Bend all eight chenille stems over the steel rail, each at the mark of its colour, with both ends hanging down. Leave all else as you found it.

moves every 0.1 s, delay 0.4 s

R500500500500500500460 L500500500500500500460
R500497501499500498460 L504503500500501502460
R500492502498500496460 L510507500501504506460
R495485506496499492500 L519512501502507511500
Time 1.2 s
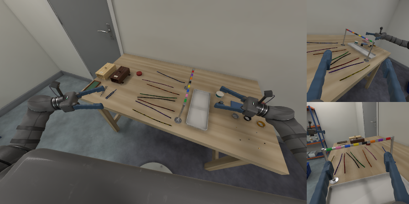C552 R590608344416507554554496584124e636602225 L437599336596507528529488405124e375614236

R488480511495499489460 L527517502503510515500
R481477514494499486460 L532521502503511518460
R478476516493499485460 L534523502504512520460
R477476516493499485460 L534523502504512521460
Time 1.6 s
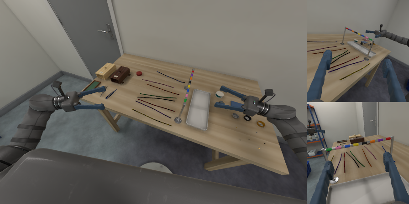C552 R590607344416510554553496584113e637601226 L438600336596510526527490404122e374614237

R476477516493499485460 L533524502504512521460
R475477516493499485463 L533524502504512521460
R474478516493499485500 L532525502504512520474e496480548
R474478516493499485500 L531525502504512520500e502485550
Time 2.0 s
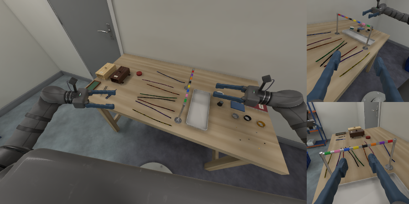C552 R584599349418527551551494586039e642593232 L449607336595529514515498401082e369608247

R474479516493499485500 L531525503504512520500e509490551
R476481515494499487500 L530525503504512521500e515494552
R479486513494500489500 L530526503504512521500
R485491508496500492500 L530527502504512521500
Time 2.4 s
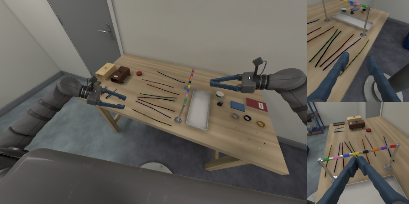C552 R575592354423545546548492587000e643585244 L461615337586550502500504400044e365600262

R492495504 L529528502504512520500
R497498501 L528528503504512520500
L526529503504512520500
L524531503504512521500
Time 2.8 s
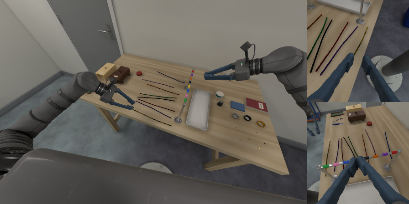C552 R567586359430559541546492588000e641579258 L471624338572570493484507402021e369597279

L521533502504512521500
L516532502504511519500
L510528501503510515500
L504520500502507511500
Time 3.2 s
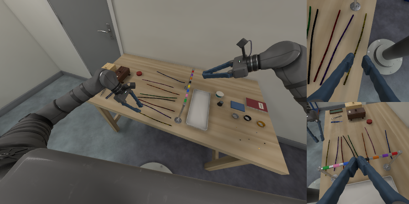C552 R566585360432561541546492588000e640577262 L480634339552584487468505405021e380598296

L502511500
L501504500
hold
hold
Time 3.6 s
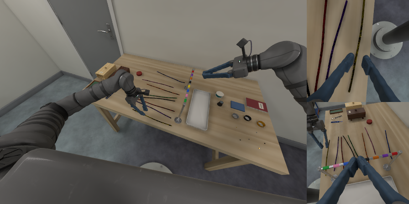C552 R566585360432561541546492588000e640577262 L486645339532594485456501410021e392597309

L499508502
L498516503500501500500e501509495
L498521503
L499519502
L500513501
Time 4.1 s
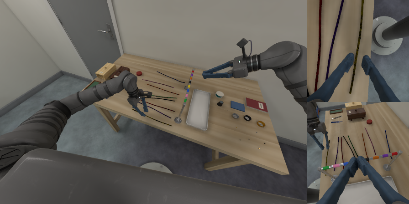C552 R566585360432561541546492588000e640577262 L486646339528595485454500411021e394596311

L500509500
hold
hold
hold
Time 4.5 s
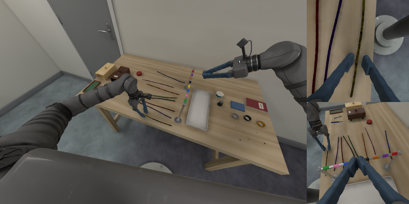C552 R566585360432561541546492588000e640577262 L485652340528595485453500412021e395599309

L500503499500500500490
L500504499500500500490
L500504499500500500490
hold
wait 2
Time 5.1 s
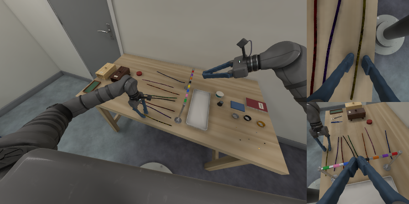C552 R566585360432561541546492588000e640577262 L485654340528595485453500412020e395600309

hold
L500503500500500500492
L501503500500500500495
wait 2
L496494503
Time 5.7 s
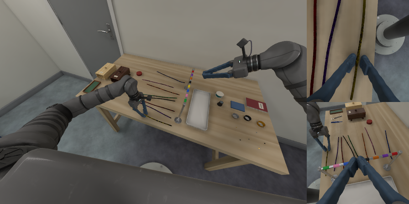C552 R566585360432561541546492588000e640577262 L485654340528595485453500412011e395600309

L492486506
L488471513500500499500
L488460518501499498500
L493450526502498497500
L499445531502498496500e501477515
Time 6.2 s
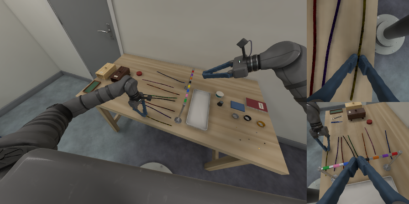C552 R566585360432561541546492588000e640577262 L485654340527595485453500412003e395599309

L506443535503497496500e509478519
L513444537503497496500
L519446539504497496500
L523449540504497495500
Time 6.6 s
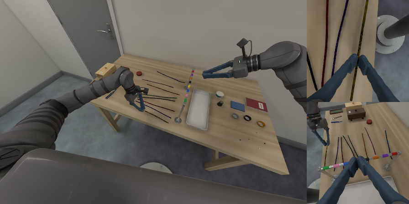C552 R566585360432561541546492588000e640577262 L482642346529595487454502411003e392593311

L527452542504497495500
L530454542504497495500
L534456543504497495500e538478525
L535459542504497495500e540479522
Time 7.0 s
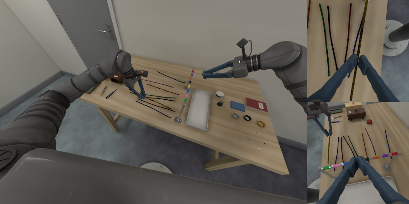C552 R566585360432561541546492588000e640577262 L485623358534594491457507410003e396585318

L532466537504497496500e537482518
L527474530503497497500
L517485519
hold
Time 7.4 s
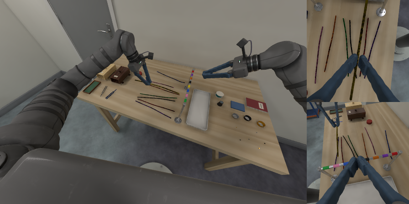C552 R566585360432561541546492588000e640577262 L495607372540592496461513409003e407577327

hold
hold
hold
hold
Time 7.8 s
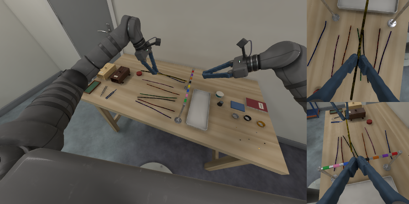C552 R566585360432561541546492588000e640577262 L504598383543590500464517408003e418571332

hold
L512500496502500502500
L525501492502499504500
L541501486502500505500
L551502481
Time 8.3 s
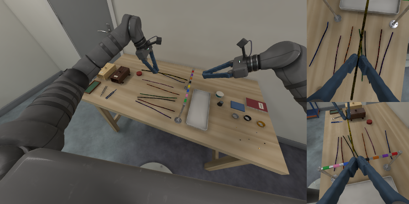C552 R566585360432561541546492588000e640577262 L505597384543590501464518408003e419571333

L556505478e541505505
R500502500 L558508477
R499511501 L557514477
R498523501 L555519478
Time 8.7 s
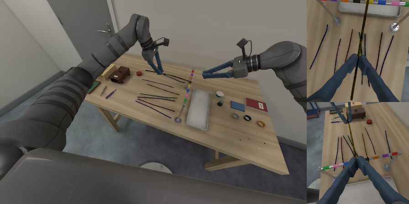C552 R566585360432561541546492588000e640577262 L514597381540592502464518409003e423570334

R496537501 L549524480
R496547501 L541524484500500498500e525512496
R496552501501501502500 L526518489498500494500e509516495
R498551501502501504500 L514512494496500489500
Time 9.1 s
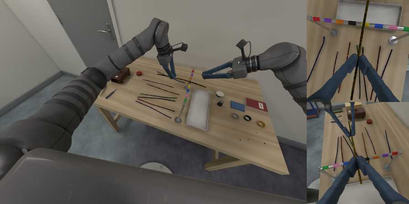C552 R565587360432561541546492588000e640577262 L533601373539592502463518409003e437571335

R498543501502501506500 L505508498494500484500
R498533501502500507500 L501507499493500481500
R496524502503500507500 L501507500492500480500
R493520503503500507500 L501506500492499479500
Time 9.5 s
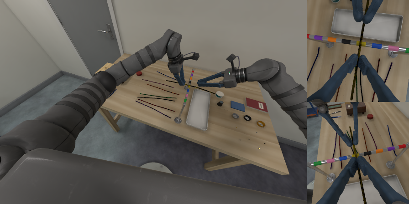C552 R564602360431560541546492588000e639583259 L546608368542591501464518408003e447575334

R490517503503500507500 L502506500492499479500
R489515504503500507500 L502506499492500479500
R489512504503500507500 L502506499492500480500
R489510504503500508500 L503506499492500480500
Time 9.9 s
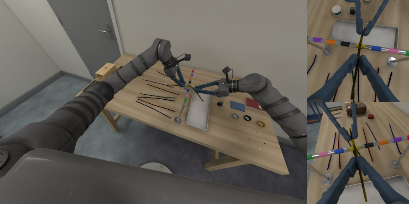C552 R563613361427553543547493588000e637591255 L547610368560580494468517407003e442586331

R489508504503501508500 L503505499492500480500e501534477
R489506505503501508500 L503505499492500479500
R488505505503501507500 L503504499492500479500
R488504505503500507500 L504504499492499480500
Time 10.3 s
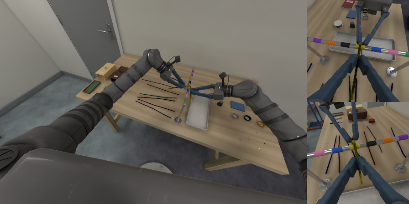C552 R560618362423545544547494588000e634597254 L547612367577563487472515405003e438598325

R489503505503500506500 L503504499493499482500
R491501504502500506500 L503503499495499486500
L502502499497500491500
L501501500498500495500
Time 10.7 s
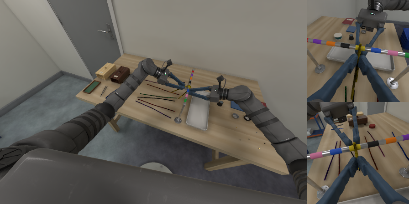C552 R556620364419537546548495587000e631603253 L548614367589541482475513404003e439609317

R505499498 L501501499498500495500
R513498495 L501501499498500494500
R523497491 L501501499497500493500
R529497488 L502501500497500493500
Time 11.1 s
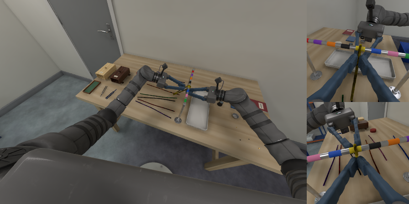C552 R553621365417531547548496587000e628607253 L549614367595526481477511403003e441615312

R523498490 L501501500498500494500
R513499495
hold
hold
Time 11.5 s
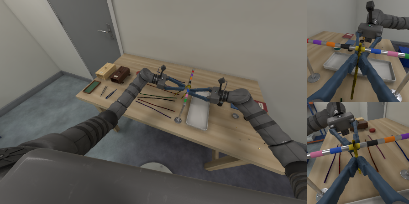C552 R558620363417531547549496587000e629606251 L549615366596519480478509403003e442617310

hold
hold
L500500500500500500517
hold
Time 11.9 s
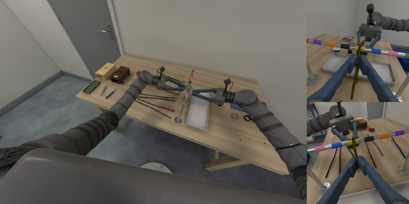C552 R562620361417531547549496587000e631604248 L550615366597515480478509403003e443618309

hold
hold
hold
hold
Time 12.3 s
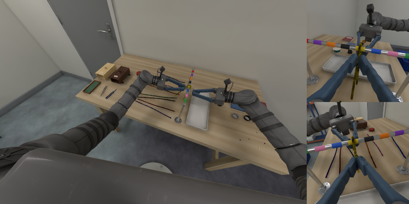C552 R562620361417531547549496587000e631604248 L550615366597515480478509403004e443618309

hold
R501499500 L499500500500500501497
R506496502500500498500 L492501502501501504500
R513491506500500497500 L483502505502501509500
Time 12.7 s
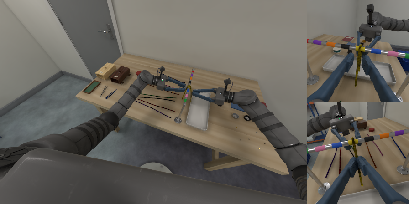C552 R562620361417531547549496587000e631604248 L550615366597515480478509403020e443618309

R518483514499501495500 L470505507503502514500
R520477521498501493500 L461508507504503518500e470481516
R519472527498502492500 L455510506505503521500
R518471529498502492500 L453513503506504522500
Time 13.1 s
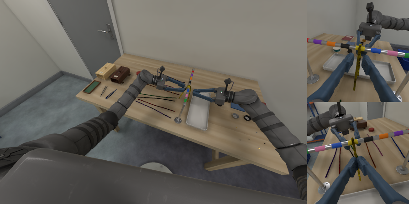C552 R563619361418531547548496587000e632604248 L548615367596517479478509403020e443617310

R517470530498502492500 L453514501506504522500
R516470531497502492500 L453517500506504522500
R515470531497502492500 L453518499505504522500
R514470531498502491500 L454519498505504522500e472478508
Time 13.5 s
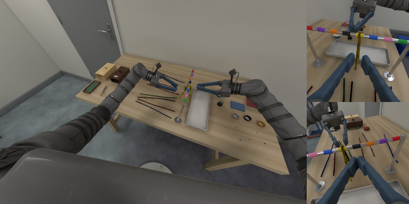C552 R570612368421538548549494587000e634597254 L536618369590538478473509404017e433612314

R513470532498502491500 L455521496505504523500e475479506
R512470532498502491500 L456523495506503523500
R511470533498502492500 L457526495506503523500
R510470532498502492500 L458529495506504522500
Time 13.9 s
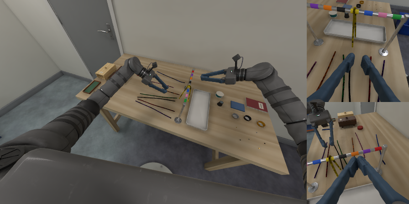C552 R575602379426547548550492586000e634589265 L520623369577560478467508406017e421604318

R506474528498502493500 L462532495505504522500
R503480523498502494500 L467534495505504522500
R500488514 L475533497505503519500
L484528498504503515500
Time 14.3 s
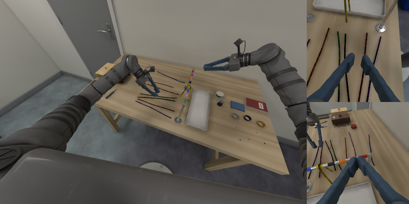C552 R579592390431555548551489586000e631579277 L505631367558580481462505408017e413598320

L492518499502502510500
hold
hold
L500501500
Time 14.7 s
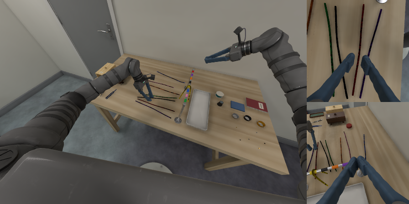C552 R580585397435560547551488585000e627570285 L495643366537592484458501409017e409593321

hold
hold
hold
L500508501500499500503
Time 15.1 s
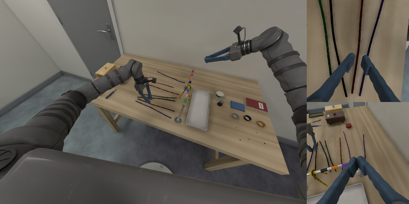C552 R580585397436560548551488585000e626570286 L493646366530594485456500410017e410592322

L500517503e504511496
L500521502
L500519501
L500513501501500500500
L500509501
L500505500
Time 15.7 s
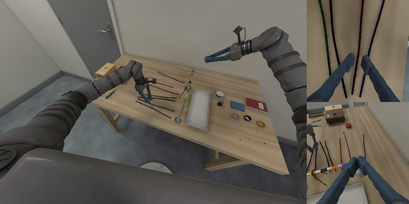C552 R580585397436560548552488585000e626570286 L493648366530594485457500410017e410593322

hold
hold
L500502500500500500490
L500503500500500500490
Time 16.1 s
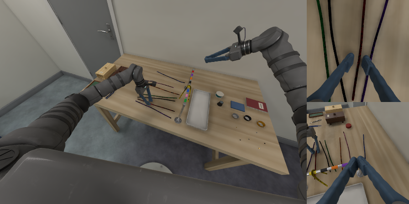C552 R580585397436560548552488585000e626570286 L493653366530594485457500410020e411596320

L500503500500500500490
hold
L500502499500500500495
L500502499500500500495
L500502499499500500495
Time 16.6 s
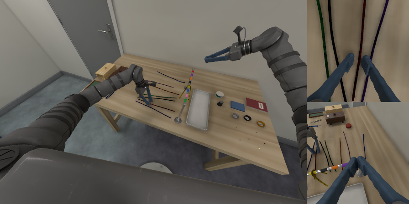C552 R580585397436560548552488585000e626570286 L493654367530594486457500410013e411596320

hold
hold
hold
L497494502
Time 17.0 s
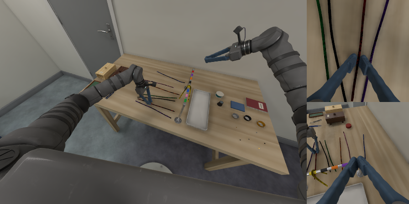C552 R580585397436560548552488585000e626570286 L493654366530594486457500410004e411596320

L495485505
L493471512502500499500
L494461518503500498500
L499452526506499496500
L505449531509499494500e499482508
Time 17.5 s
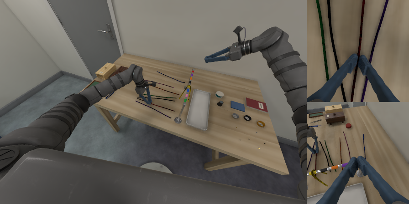C552 R580585397436560548552488585000e626570286 L493653367530594485457500410003e411596320

L510448536512499493500e503485508
L515450540513498492500
L520452542513498492500
L523454544513498492500
